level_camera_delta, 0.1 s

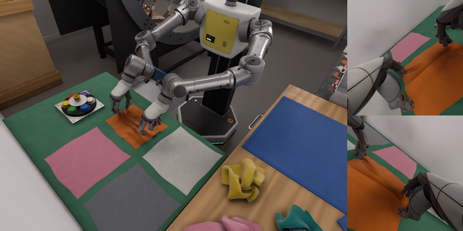R -214 736 750, -2 100 -2, -66 -3 -75, 38, tips 14 24 134, 25 78 135, 7 78 135, -11 43 71. L -62 725 630, 0 100 0, 72 0 69, 75, tips 11 -6 133, 26 -98 135, 7 -96 135, -11 -43 71. Base. Camera 1593, 4 71 70, 100 -6 0

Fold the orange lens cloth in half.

R508486509501500499506t499496500i500504500m500504500r500500499 L513498513501500499481t502489500i500510500m500510500r500500499 B500500500
